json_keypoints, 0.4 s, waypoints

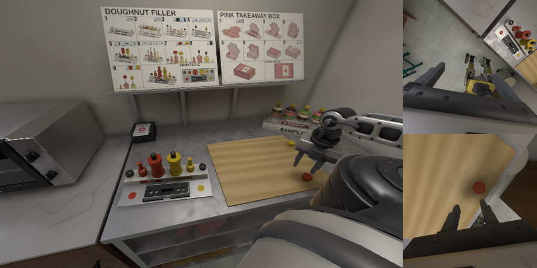R 140 -570 89, 1 -1 -100, -97 -24 0, 46. L 330 200 469, 0 0 -100, 0 -100 0, 110. Base. Head -38 36. Camera 109 -53 489, 64 -49 -59, -61 -79 0
{"right": {"points": [139.4, -569.2, 208.9, 172.1, -562.4, 89.0, 108.3, -578.4, 88.8]}, "left": {"points": [329.9, 199.6, 588.8, 329.9, 134.5, 468.8, 329.9, 264.5, 468.7]}, "base": [0.0, 0.0, 0.000], "head": [-0.655, 0.629]}

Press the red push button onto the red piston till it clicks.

{"right": {"points": [115.0, -600.5, 184.0, 147.3, -592.7, 64.1, 83.6, -608.8, 63.9]}, "left": {"points": [330.1, 199.7, 588.3, 330.1, 134.7, 468.3, 330.0, 264.7, 468.3]}, "head": [-0.654, 0.628]}
